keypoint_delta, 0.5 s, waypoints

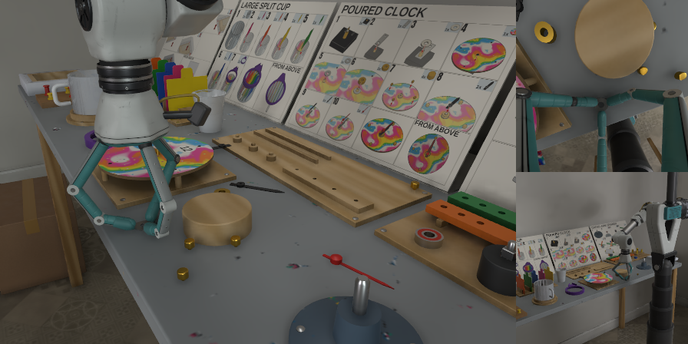R -150 303 477, 0 100 -1, -36 -1 -93, 18, tips 0 -15 167, 14 8 167, -14 8 168. Camera 284, 0 39 92, 100 0 0

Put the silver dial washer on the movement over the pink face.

R492437576495500486506500513t500503499i494497497m506497497
